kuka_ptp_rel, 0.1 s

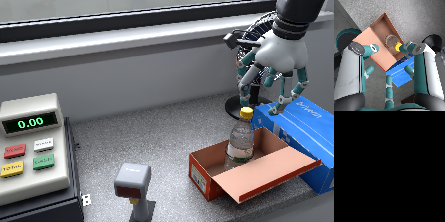R joints 60 12 125 4 33 65, 299 -399 308, 13 -15 -98, -63 -78 3, 84, tips 0 -51 147, 48 -15 147, 29 40 147, -29 40 147, -48 -16 147. Torso joints 887. Camera 271 171 612, 35 -76 -55, -91 -42 -1

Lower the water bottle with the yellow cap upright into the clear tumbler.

PTP_REL {A1 0.03, A2 -0.18, A3 0.04, A4 0.00, A5 0.13, A6 -0.02}
GRIP(90.7)
